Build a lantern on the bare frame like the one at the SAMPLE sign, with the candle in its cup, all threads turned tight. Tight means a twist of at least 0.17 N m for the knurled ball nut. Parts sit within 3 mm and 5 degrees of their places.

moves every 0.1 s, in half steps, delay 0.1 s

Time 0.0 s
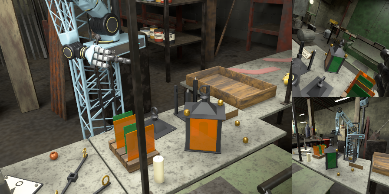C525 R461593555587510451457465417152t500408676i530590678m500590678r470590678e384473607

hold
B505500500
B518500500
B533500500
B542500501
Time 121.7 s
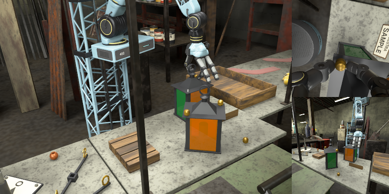C525 R558627582500600500566500425021t500477675i530614666m500522678r470614665e502463619

R500500500500396500500m500501500
R500500500500396500500
R500500500500396500500i500501499r500501499e471506458
R498500500500398500500t500501501i500511491m500499501r500510492
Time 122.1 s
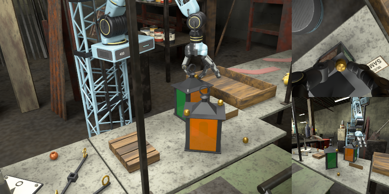C525 R558627582500600499600500493024t500476675i530614666m500523678r470615665e497464612

R498500500500400500500t500503501m500496501
R500500500500408500500t500499500m500499500
R500500500500462500500t500503498i500501500m500493497r500501500
R500500500502524500500t500507497i500493506m500487495r500496504
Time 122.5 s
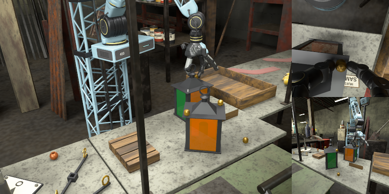C525 R558627583500600499577500563022t500477676i530624658m500522679r470624657e491465604

R500500502502570500500t500510496m500482493r500493506
R500498500500594500500t500510497i500490508r500493506
R500498500500602500500t500511496i500494504m500482493r500492506
R500498500500604500500t500510497i500496503r500492506
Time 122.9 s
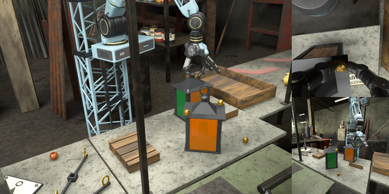C525 R558627583500600500596500526018t500479675i530613667m500521678r470618662e494464608

R500498498498604500500r500492506
R498498498498602500500i500501499r500492505
R498498498500600500500r500493504
R498498498500594500500
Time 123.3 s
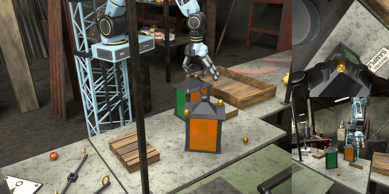C525 R558627583500600500587500450017t500479675i530608670m500520678r470609670e500463616

R498498498500568500500i500496502r500494503
R498498500500530500500t500511496i500495503r500494503
Ri500495503m500483493r500494503
Ri500495502r500495502
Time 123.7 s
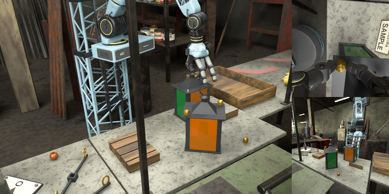C525 R558627583500600500552500414017t500479675i530605672m500520677r470601674e503463621

Rt500510496i500497501m500484494r500496502
R498498498500488500500t500505498i500501500m500492497r500499500
R498500500500474500500t500499500i500503499m500499500r500503499
R498500500498448500500i500502499m500501500
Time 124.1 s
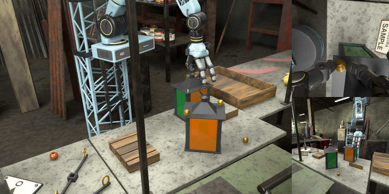C525 R558627583500600500554500416018t500479675i530601673m500520678r470596676e503463620

R498500500500420500500
R500500500500406500500t500499500m500501500
R500500500500402500500t500498500
R500500500500402500500m500501500
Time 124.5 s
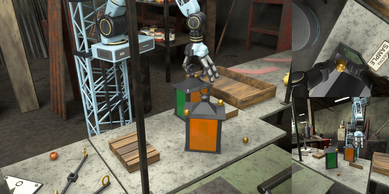C525 R558627583500600500589500455022t500477675i530603673m500523678r470600674e499463616

R500500500500404500500t500499501i500506496m500499500r500507496
R498500500500404500500t500503501i500521484m500496500r500525482
R498500500500404500500t500502499i500519486m500494498r500522484
R500498500500442500500t500507497i500507495m500487495r500509494
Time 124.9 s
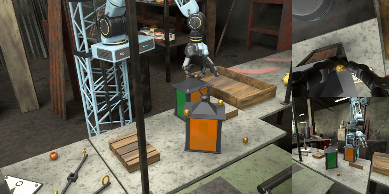C525 R558627583500600499596500528023t500476676i530611667m500522678r470609669e494464608

R500498498500504500500t500511496i500493505m500481493r500494505
R500498500500554500500i500492506m500482493r500492506
R500498500500582500500t500511496i500492506m500482493r500492506
R500498500500594500500i500492505r500492505
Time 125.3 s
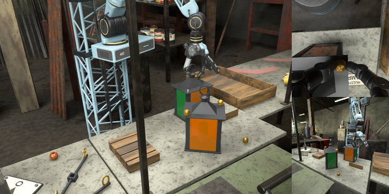C525 R558627583500600500594500534018t500478675i530615665m500520678r470615665e494464608

R500498500500598500500i500492505r500492505
R500498500500598500500i500492505r500492505
R498498500500596500500i500492505r500492505
R498498500500592500500i500492504r500492504
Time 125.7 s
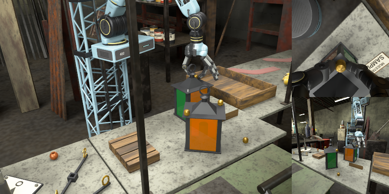C525 R558627583500600500593500463018t500479675i530606671m500520678r470605671e499464615

R498498500500586500500i500493503m500482493
R498498500500560500500i500494503r500496502
R498498500498526500500r500497501
hold
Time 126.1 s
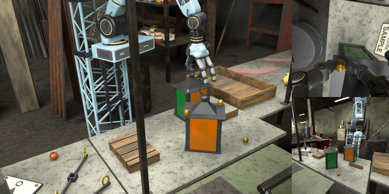C525 R559627583500600500555500416018t500479675i530597675m500520678r470597675e503463621

hold
Rt500507498m500487496
Rt500502499m500496499
Rt500499500m500501500r500501500
Ri500501500
Rt500499500
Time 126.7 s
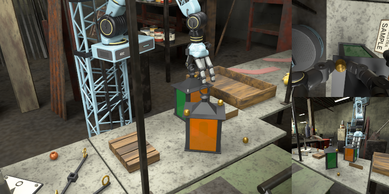C525 R558627583500600499552499415021t500477675i530595677m500522678r470596676e503463621

Rm500500499
R500500500500496500500t500499500m500501500
R500500500500482500500m500501500
R502500500500462500500
R502500500500434500500i500501499r500502499
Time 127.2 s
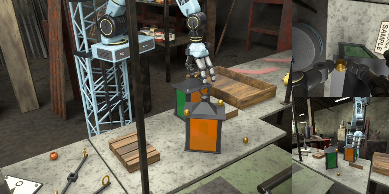C525 R558627583500600499558499418023t500476675i530596676m500523678r470596676e503463621

R500500500500408500500t500499500i500514492r500515492
R498500500500398500500i500515491r500516491
R498498500500396500500t500499500i500513492
R500500500502396500500i500510493r500509494
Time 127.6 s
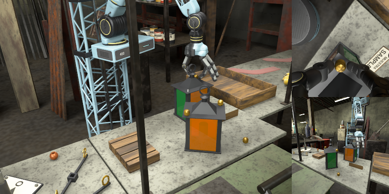C525 R558627583500600499595499468024t500475675i530606671m500523678r470608670e499463615

R500500500502398500500i500515488m500499500r500514489
R500500498500398500500t500504500m500496500
R500500500500398500500m500495500e471508456
R500500500500428500500m500495500
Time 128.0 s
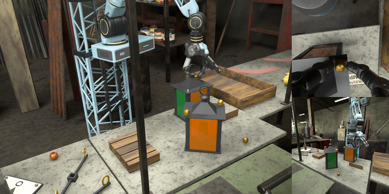C525 R559627583500600500589500545023t500475675i530621659m500522678r470622659e493465606

R500500498500472500500t500501500m500498500
R500500500500520500500t500509497i500499502m500484494r500496503
R500500500500560500500t500518492i500496503m500471486r500493506
R500500500500578500500t500523490i500493506m500464481r500492506
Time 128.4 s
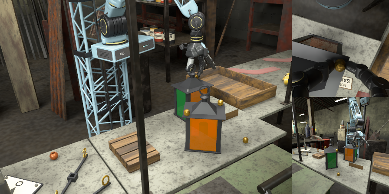C525 R559627583500600500575500566019t500477676i530625657m500520678r470623658e491465603

R500498500500582500500i500490508r500492506
R500498500500558500500t500523490i500492506r500492506
R500498500500524500500i500496503r500492505
Ri500498501m500465482r500492505
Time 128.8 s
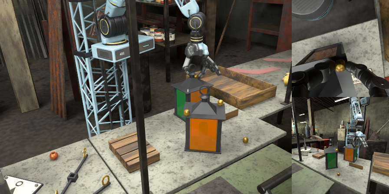C525 R559627583500600500598500518016t500479675i530610669m500518677r470613666e495464608

Rr500492505
Rr500492505
Ri500503498r500492505
Rr500493504
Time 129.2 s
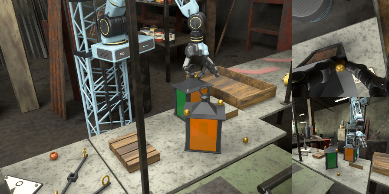C525 R559627583500600500599500516016t500479675i530603673m500518678r470603672e495464609

R500496502
hold
hold
R500496500500514500500
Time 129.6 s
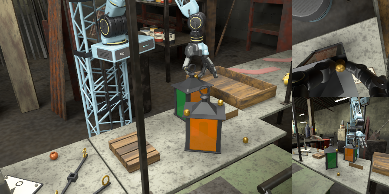C525 R559627583500600500599500516016t500479675i530604673m500518678r470597676e495464609

R500496500500526500500
R500496502500530500500
R500496502500532500500
R500496502500532500500
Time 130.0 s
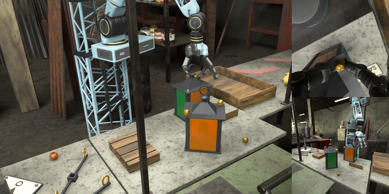C525 R559627583500600500600500498016t500479675i530604673m500518678r470597676e496464610

R500496502500530500500
R500496502500524500500
R500496502498516500500
R500496502498512500500
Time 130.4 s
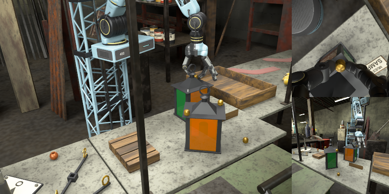C525 R559627583500600500598500479016t500479675i530604673m500518678r470597676e498464612

R500500500502496500500
hold
hold
hold
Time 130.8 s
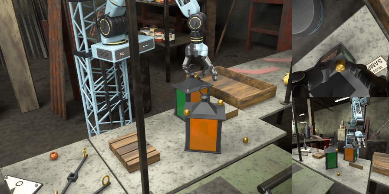C525 R559627583499600501598501480016t500479675i530604673m500518678r470597676e498464612

hold
R500498502500508500500
R500498502500514500500
R500500502500516500500
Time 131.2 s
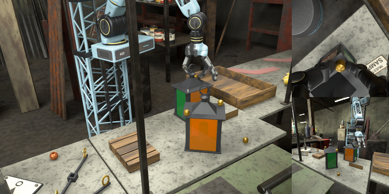C525 R559627583500600500597501477016t500479675i530604673m500518678r470597676e498464612

R500498500500516500500
hold
hold
R500498502498504500500t500517493i500503498m500472487
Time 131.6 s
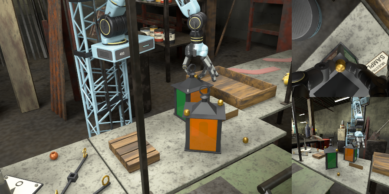C525 R559627583500600501595501470016t500479675i530604673m500518678r470597676e499464613

Rt500506498i500501499m500490497
R500500500500502500500t500499500i500501500m500500501
R500500500m500501500
Ri500502499
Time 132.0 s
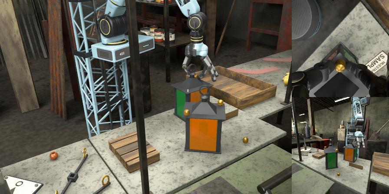C525 R559627583500600500595500469019t500477675i530603673m500520679r470597676e499464614

Rt500500499m500500499
Rt500498500i500501500m500502499r500502499
Rt500498500i500501499
Rt500498500
Rt500499500
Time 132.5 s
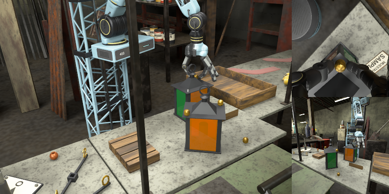C525 R559627583500600500595500468024t500475675i530603673m500522678r470598675e499464614

Ri500512492m500501500r500513492
Ri500519487r500516490
Ri500515489r500516489
Rt500499501i500507494r500514489
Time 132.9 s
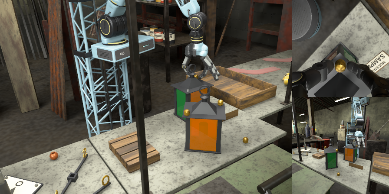C525 R559627583500600500595500468025t500475675i530613667m500523678r470611668e499464614

Ri500505496r500511492
Ri500506495
R500496500t500498500i500505496m500503500r500503497
R500482500t500498500i500505496r500501499
